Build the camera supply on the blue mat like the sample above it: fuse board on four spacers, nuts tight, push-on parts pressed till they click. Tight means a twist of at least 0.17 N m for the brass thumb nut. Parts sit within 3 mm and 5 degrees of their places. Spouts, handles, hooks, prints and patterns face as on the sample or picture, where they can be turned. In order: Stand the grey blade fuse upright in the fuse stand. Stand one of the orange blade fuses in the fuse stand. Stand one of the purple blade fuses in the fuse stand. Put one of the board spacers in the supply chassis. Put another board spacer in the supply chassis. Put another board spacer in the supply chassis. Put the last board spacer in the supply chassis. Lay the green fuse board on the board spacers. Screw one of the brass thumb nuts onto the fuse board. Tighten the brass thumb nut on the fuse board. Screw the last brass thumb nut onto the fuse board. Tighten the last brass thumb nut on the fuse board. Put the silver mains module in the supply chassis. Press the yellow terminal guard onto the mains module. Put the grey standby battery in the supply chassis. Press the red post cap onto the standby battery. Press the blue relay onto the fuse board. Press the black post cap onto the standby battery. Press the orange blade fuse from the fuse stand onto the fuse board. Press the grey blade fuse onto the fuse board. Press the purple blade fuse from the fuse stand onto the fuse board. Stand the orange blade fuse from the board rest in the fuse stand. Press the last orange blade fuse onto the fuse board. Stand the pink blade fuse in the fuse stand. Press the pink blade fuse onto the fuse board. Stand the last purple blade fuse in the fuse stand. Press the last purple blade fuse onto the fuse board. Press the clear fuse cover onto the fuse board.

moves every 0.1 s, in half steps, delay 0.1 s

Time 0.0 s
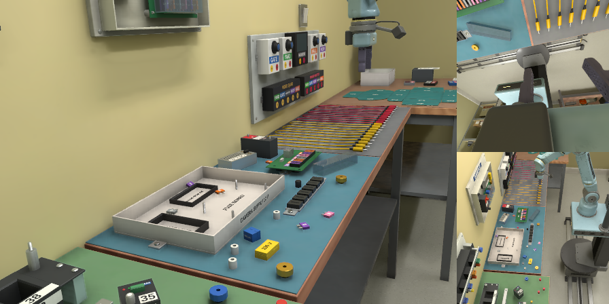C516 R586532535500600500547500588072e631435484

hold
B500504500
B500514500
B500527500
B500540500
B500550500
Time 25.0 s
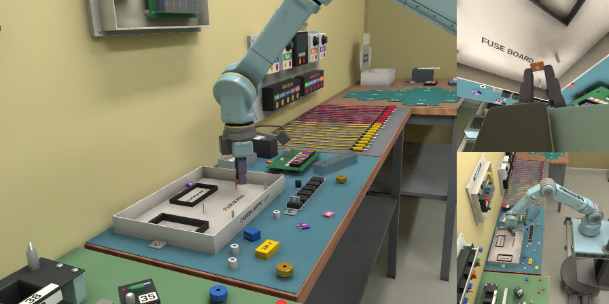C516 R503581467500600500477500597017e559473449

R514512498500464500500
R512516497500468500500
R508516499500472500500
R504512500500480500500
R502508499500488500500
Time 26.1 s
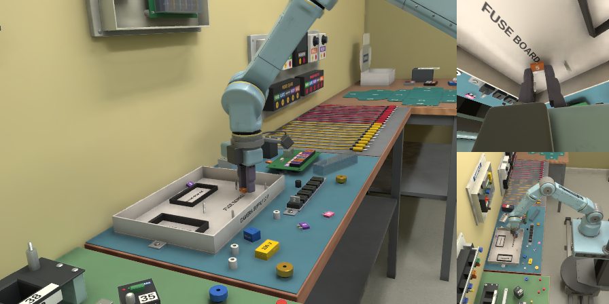C516 R506586466500600500445500584017e560474453

R500508500
hold
hold
hold
R500500500500500500510
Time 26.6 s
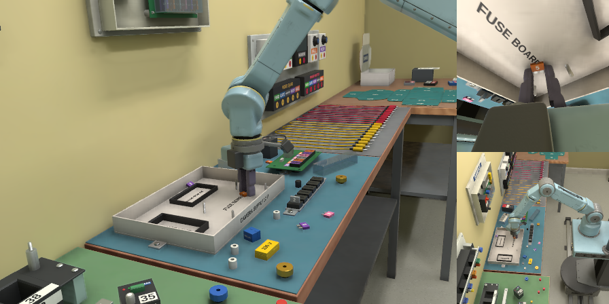C516 R506587466500600500445500584017e559475453

hold
hold
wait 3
R501498497
R503496497
R503494497503500497500
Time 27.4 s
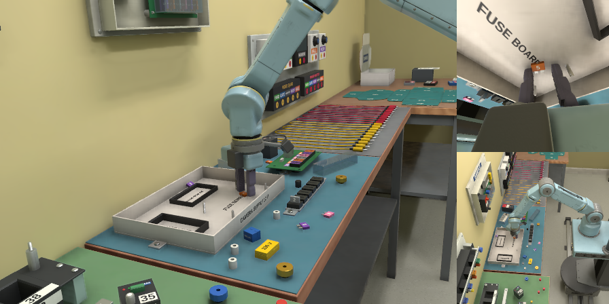C516 R506587466500600500445500584028e559475453

R501492497504500494500
R499492498508498488500
R501492502513498479500
R500492500517500473500
R500492500520500470500
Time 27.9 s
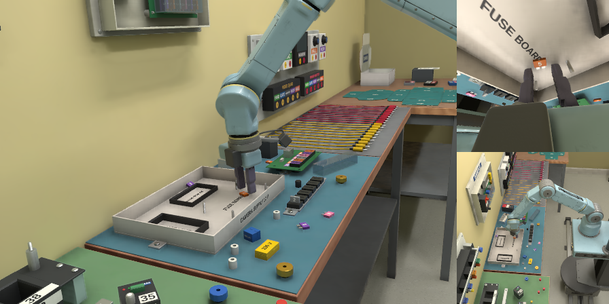C516 R507585465509599507445500583028e556476448

R500490500520500470500
R497492499520500470500
R497492499520498470500
R497492499520498470500
R499492498520500470500
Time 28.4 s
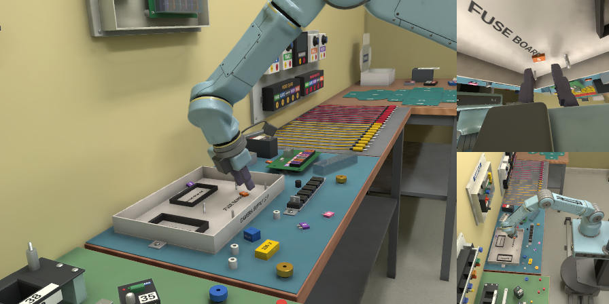C516 R506583465536590524445500583028e548484435

R499492498520500470500
R497494499522498469500
R497498499520498470500
R498502496517500473500
R499506498515500479500
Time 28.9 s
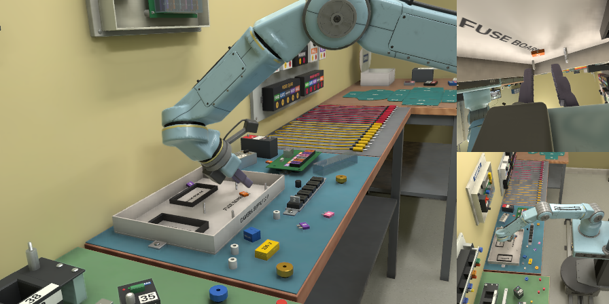C516 R506581465559570540444499583028e541499426

R500506500509500485500
R500504500505500491500
R501500502502500495500
R501500502
hold
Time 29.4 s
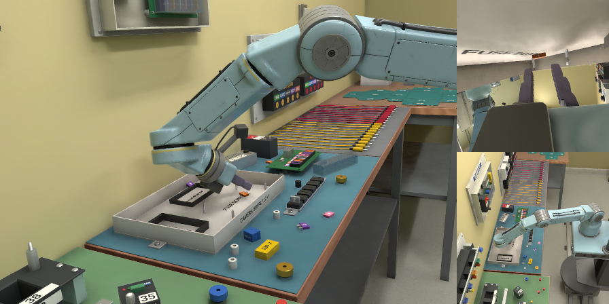C516 R505581464567559545444500583028e538509422

hold
R500512500500502500500
R498524501500504500500
R497522503
R497510503
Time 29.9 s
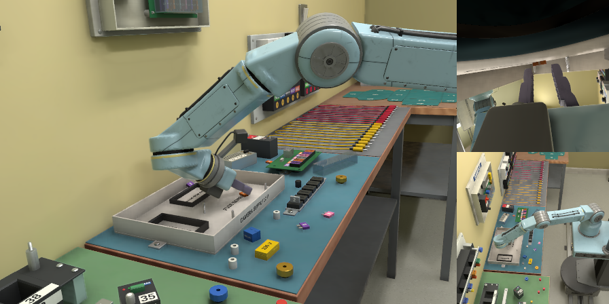C516 R505585465568558544445500584028e537511423

R499504503
hold
R500500500
R500498500500500500472
hold
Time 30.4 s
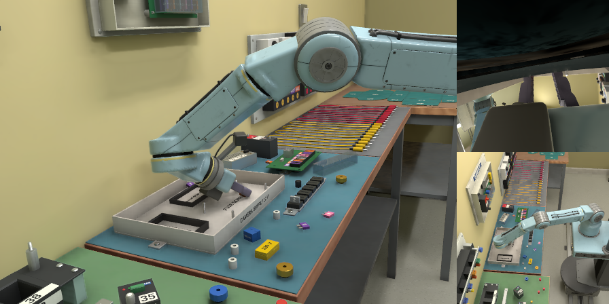C516 R505586465568559544445500584028e537513423

R500500500
hold
hold
hold
hold
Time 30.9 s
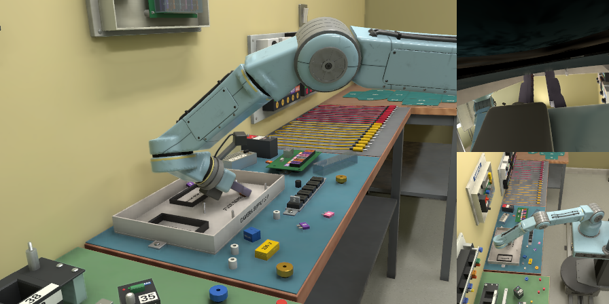C516 R505585465568559544445500584017e537513423

hold
R500488500
R500476500
R502468499496498506500
R506468498489496511500
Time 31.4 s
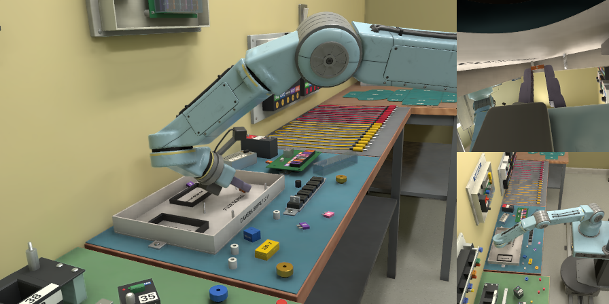C516 R505582465568559544445500584017e537511423

R514470496481494517500
R518478492474492522500
R522482491473492524500
R524486490473492524500
R524488490472492525500
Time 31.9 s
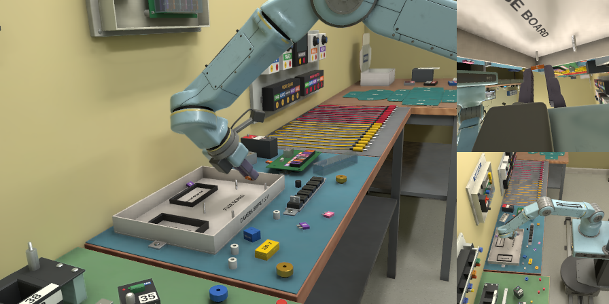C516 R510576464552578534439506579017e544489428

R527490491472492527500
R527492491474492526500
R524494490473492524500
R525496492473490524500
R525496492473490524500
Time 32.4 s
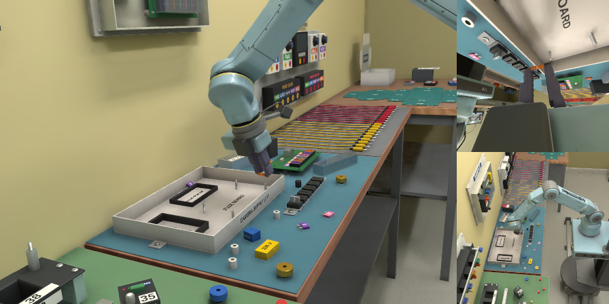C516 R517574461530594515431510571017e557470438

R527496491473492524500
R525496492473492524500
R525498492473492524500
R527500491472490525500
R527502491472490525500
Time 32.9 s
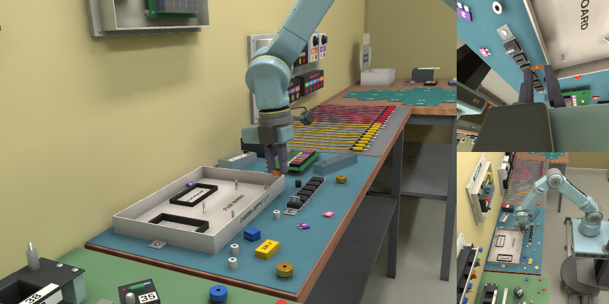C516 R524573458507599492422510562017e571461452

R527504493472492525500
R527508491473492522500
R525512492473490522500
R523516493472490525500
R523522493473492524500
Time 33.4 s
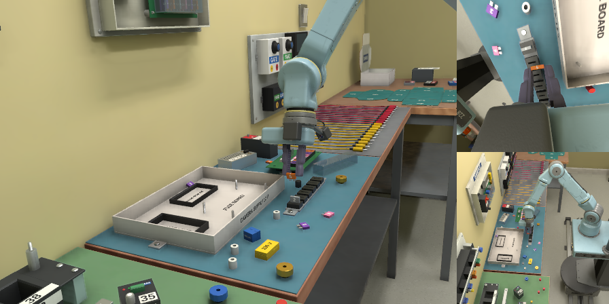C516 R531575456487593467415506552017e585461473

R517526495476494521500
R509528496479494517500
R504522500484494513500
R502514499491498508500
R502506499495500504500
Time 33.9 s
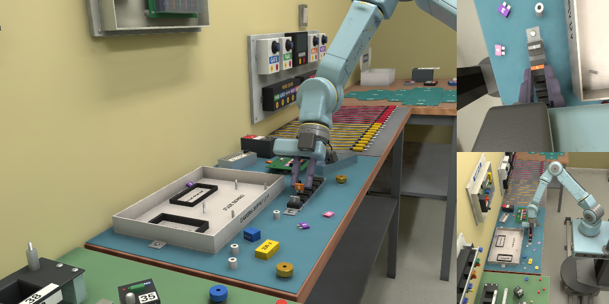C516 R534582455474582449412501547017e597476495

hold
R500500500
hold
hold
hold
R500506500
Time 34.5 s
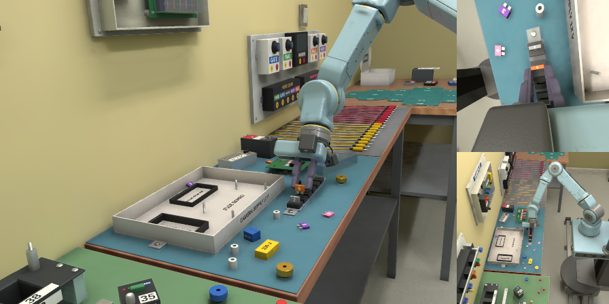C516 R534582455473581448412501547017e598479498

R500510500499500498500e490502496
R500510500e490502496
R500506500e493502499
R500506500e496504502
R500506500e496506502
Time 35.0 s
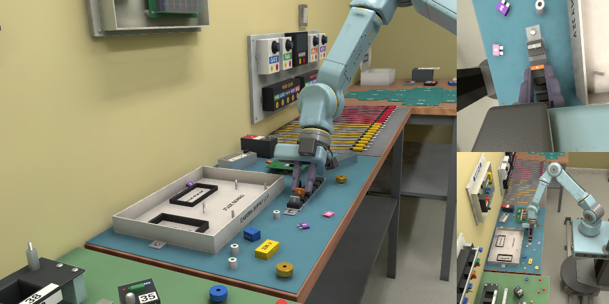C516 R534584455474581448412502547017e596479497

R500504500e499504503
Re500502500
hold
hold
R500500500500500500510
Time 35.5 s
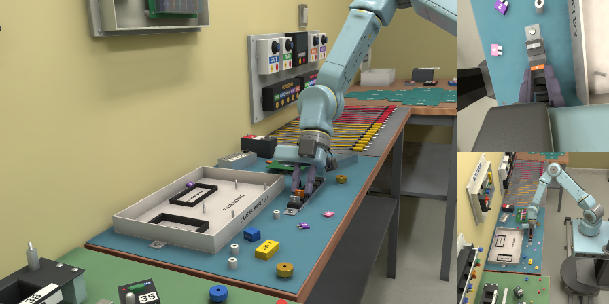C516 R534585455474581448412502547017e596480497

hold
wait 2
R500500500
hold
hold
R504498498
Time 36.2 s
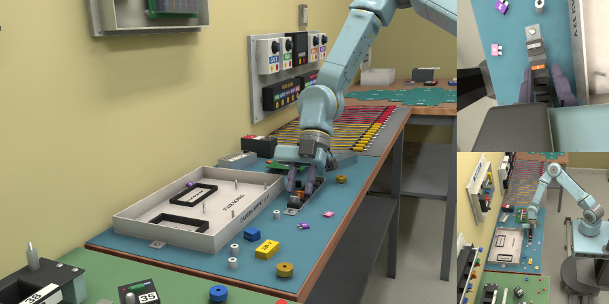C516 R534585454474581448412502547028e596480497

R506496498
R504486498
R500476500499502498500
R489468505500510496500
R477466507502520495500
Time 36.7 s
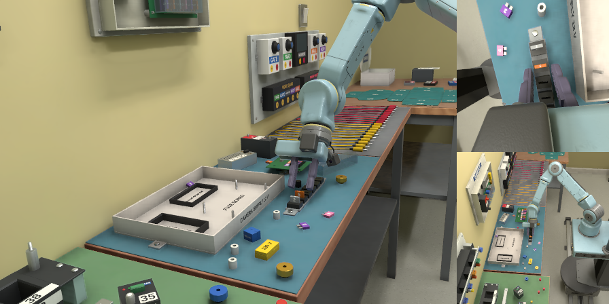C516 R535581454474581448412503548028e598477496

R464474513503528492500
R454484519504532490500
R448494522504534490500
R450498521505534491500
R452502520503534492500
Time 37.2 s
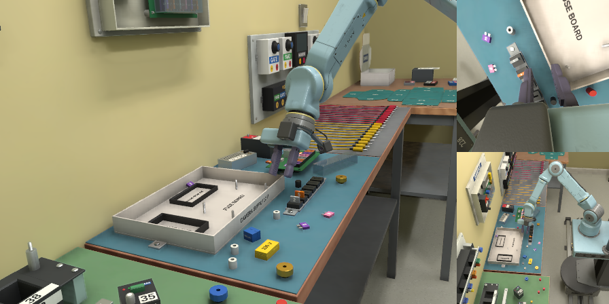C516 R524576459467585459430507571028e593470488

R450504521502534490500
R450504521504534490500
R450504521504536490500
R450504521504536490500
R450504521504534490500
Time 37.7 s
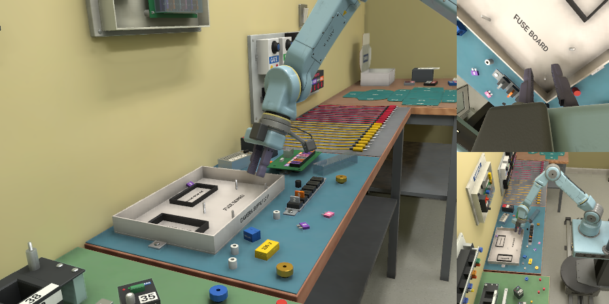C516 R510577465464590474458510590028e581468477

R450502521504534490500
R450504521505534491500
R448504522505534491500
R450504521504534490500
R450504521504534490500
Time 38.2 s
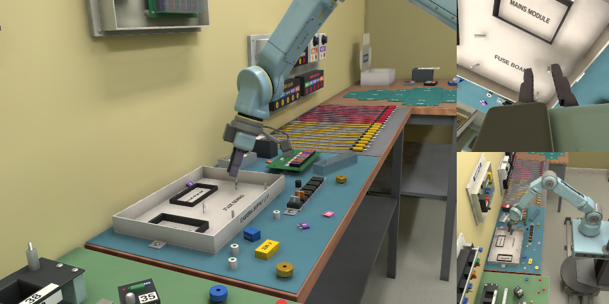C516 R496578471467594488490509599028e568470462

R450504521504534490500
R450504521504534490500
R450504521504534490500
R452506520504534490500
R452506520505534491500
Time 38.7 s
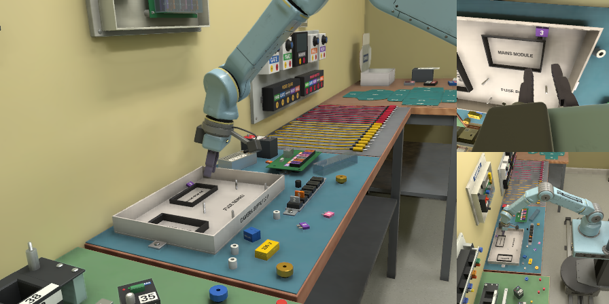C516 R482579477475597502523505597028e554479447

R456506519503530492500
R465508515503526492500
R476510510502518495500
R486512504501510497500
hold
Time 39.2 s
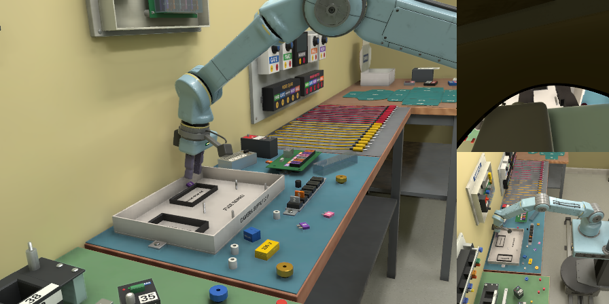C516 R473581480482598509546500589028e545492440

hold
hold
R498504501
R498510501
R496518502
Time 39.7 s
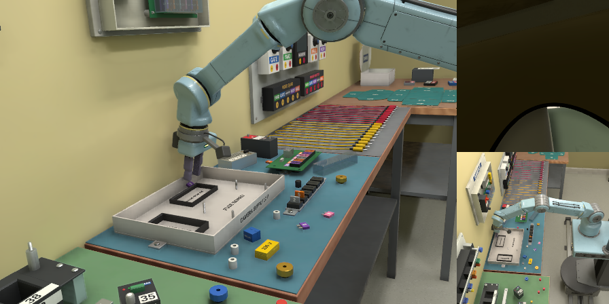C516 R472582481483598510546499589028e544494440

R497522503
R498518505
R500510504
R501506502
hold
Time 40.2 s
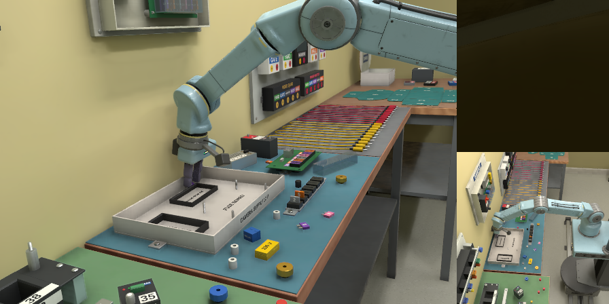C516 R472586482483598510546499589028e544498441

hold
R500498500500500500472
hold
R500500500
hold
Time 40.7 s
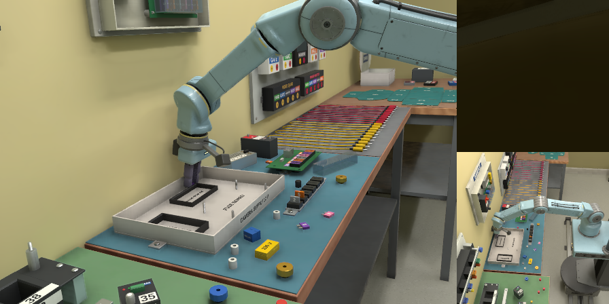C516 R472586482483598510546499589018e544498442

hold
hold
hold
hold
R500490500
R502478499
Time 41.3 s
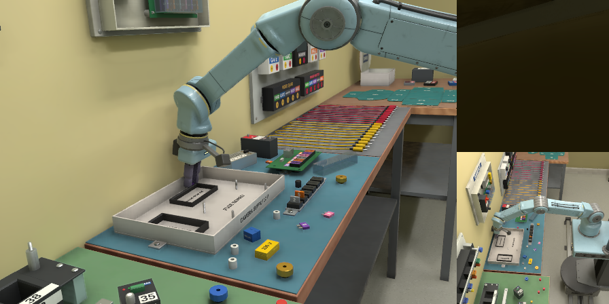C516 R472586482483598510546499589017e544498441

R510470493500492496500
R522474486500484489500
R532486478499476487500
R539496475497472484500
R543500473497470482500e505480487
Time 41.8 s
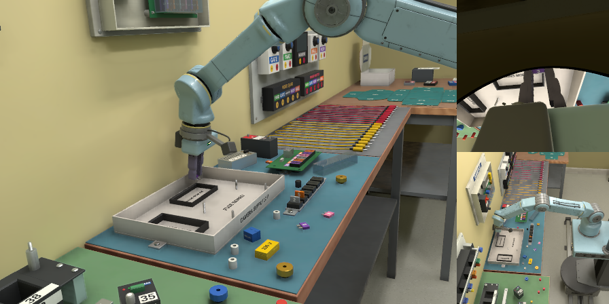C516 R476581479488599508536497593017e546492440

R545504472497468484500
R544504471499468483500
R544504471499470481500
R542504471499470481500
R545504472499470483500
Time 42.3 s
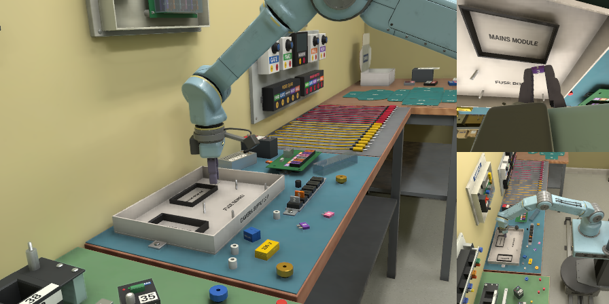C516 R488581471503600505507495600017e547486437

R545504472497470484500
R543504473497470484500
R536506476498474486500
R530510479499478487500
R521510487500484489500
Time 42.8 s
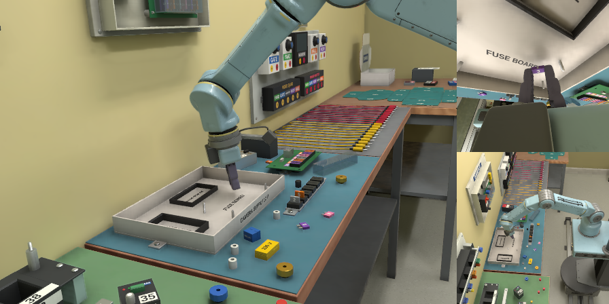C516 R500583464516598506479498598017e549482434

R510510493500490494500
R504508498
hold
R500500500
hold
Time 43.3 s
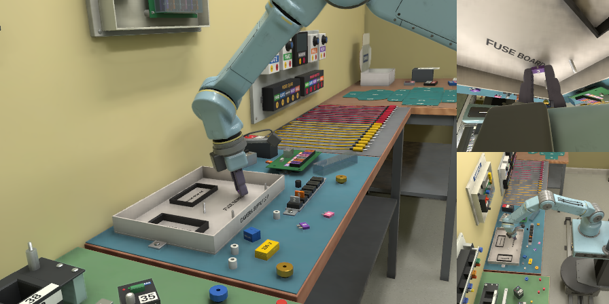C516 R503585462521598507471500596017e549482433

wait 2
R500506500
R500510500
R500510500
R500506500
R500504500
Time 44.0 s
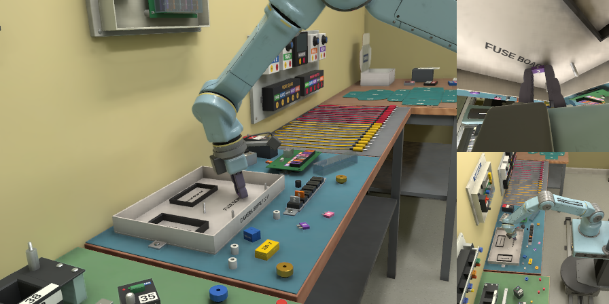C516 R503586462521598507471500596017e548483433

hold
hold
R500500500500500500510
hold
hold
hold
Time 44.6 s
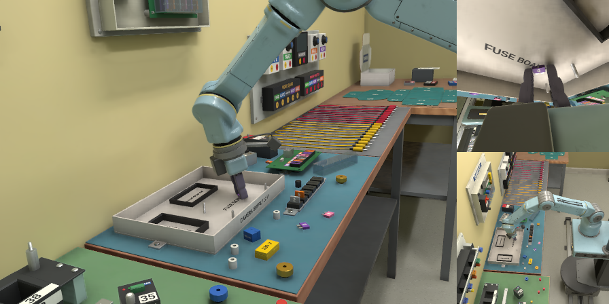C516 R503587462521598507471500596026e548483433

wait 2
R501498497
R502496495
R500494496500500496500
R499492498503500492500
R500492500505500485500
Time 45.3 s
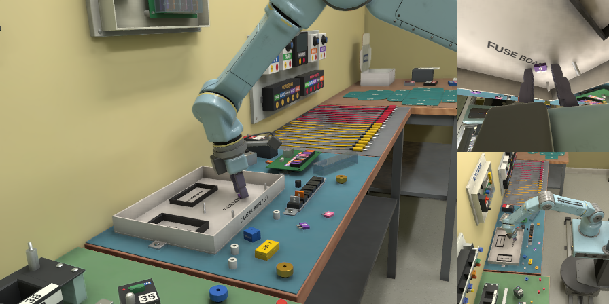C516 R503586461522597507471500596028e548483432

R502490499508500477500
R500490500509500470500
R500490500509500466500
R501490502509500466500
R501490502509500466500
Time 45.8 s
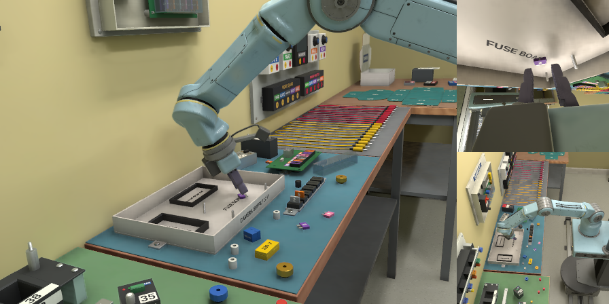C516 R503583461543589513471500596028e543492428

R500490500509500466500
R500492500509500466500
R503498501509500470500
R502506499507500475500
R502506499505500481500
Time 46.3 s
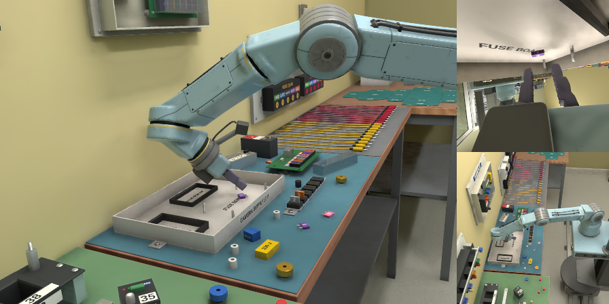C516 R503581461568570521471500596028e538510426

R500506500503500488500
hold
hold
hold
R500512500500502500500
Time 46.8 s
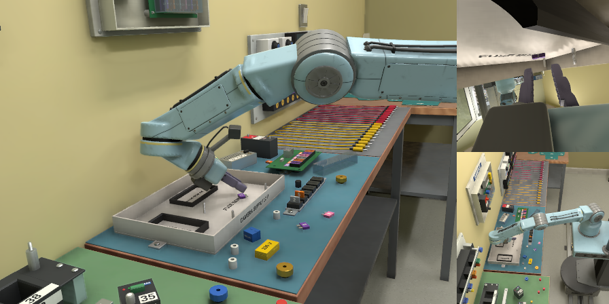C516 R503582461574563523471500596028e536518426

R501524502500504500500
R500522504
R498510505
R499504503
hold
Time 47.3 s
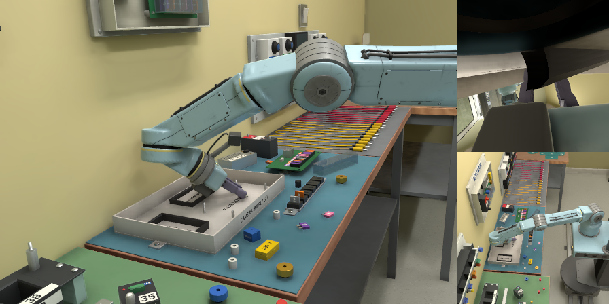C516 R503585462575563521473500596028e536522428

R499500498500500500472
hold
R500500500
hold
hold
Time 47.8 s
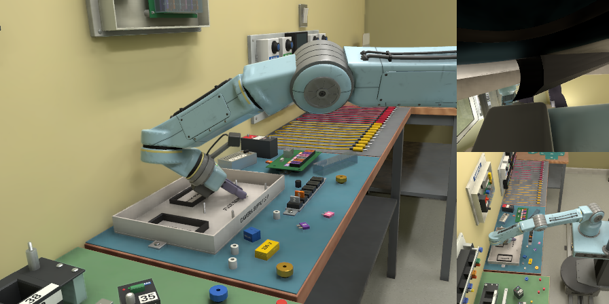C516 R503586462575563521473500596018e536522428

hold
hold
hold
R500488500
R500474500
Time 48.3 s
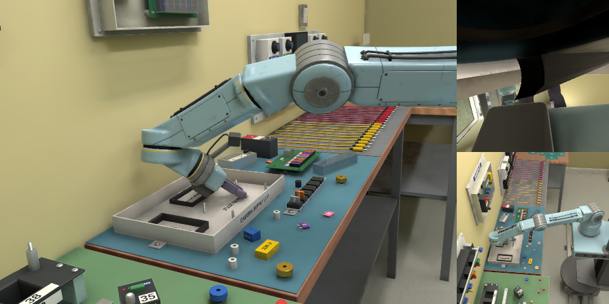C516 R503586462575563521473500596017e536522428

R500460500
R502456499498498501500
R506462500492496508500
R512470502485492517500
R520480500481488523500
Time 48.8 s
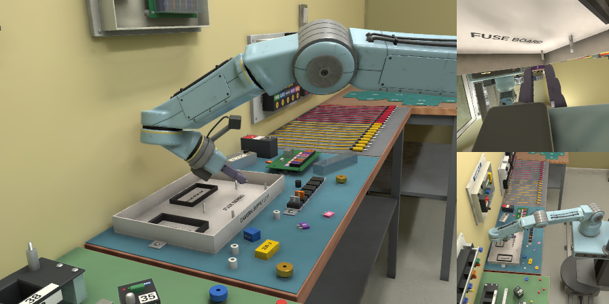C516 R503576462573565521471501596018e537512427

R525486498479486528500
R527492497478486529500
R528494499478488529500e540414512
R526498500478488529500
R526500500478486529500
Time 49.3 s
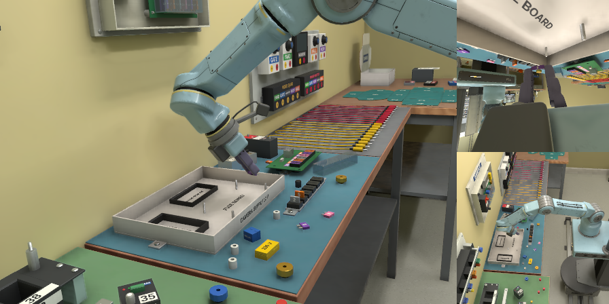C516 R510573462553584513459512590018e546486428

R528500499478486529500
R528502499477486527500
R529502501477486527500
R529502501478486529500
R529502501479486528500
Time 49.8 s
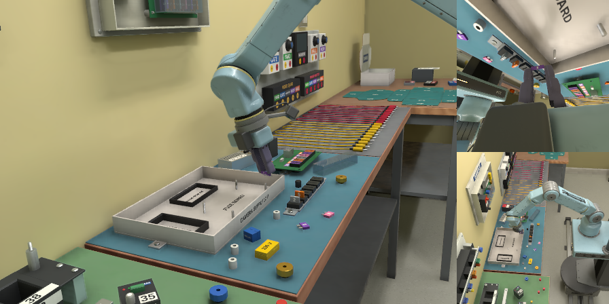C516 R518574462528596498443518580017e558469438

R528504499479488526500
R526504500477488527500
R529504501477486527500
R529506501478486529500
R528506499478486529500
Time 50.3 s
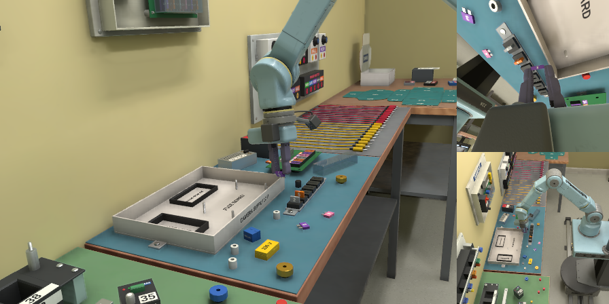C516 R526575461504598480429517568017e571461453

R529506501477486527500
R529510501474486526500
R528512499475488528500
R526514500477488527500
R522516500480488524500
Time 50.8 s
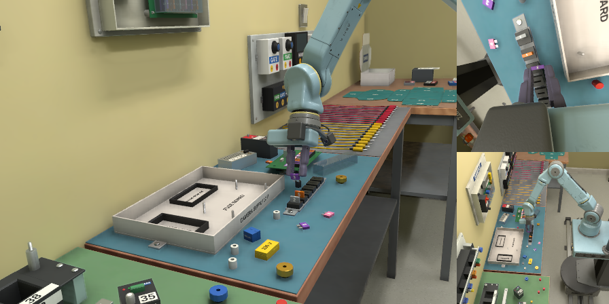C516 R534577461483589458417510555017e587464477

R518520501483490520500
R511516500487492514500
R504512500491496510500
hold
hold
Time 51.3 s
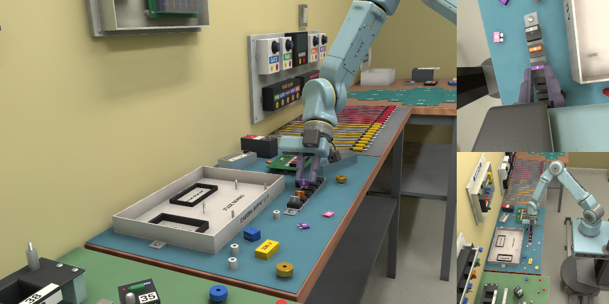C516 R538581461473579444412503547017e598475495

hold
hold
R500506500
R500510500499500498500e491504499
R500510500e491504499
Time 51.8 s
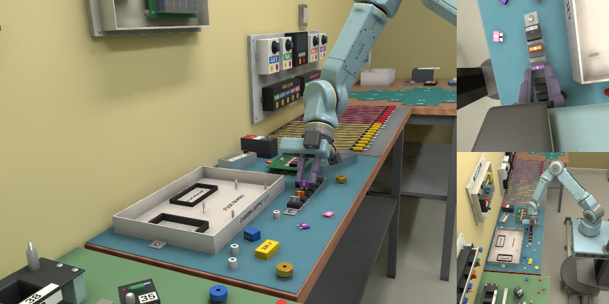C516 R538582461472578444412502547017e598475496

R500506500e496504502
R500506500e499504503
R500506500e499504503
Re498502501
hold
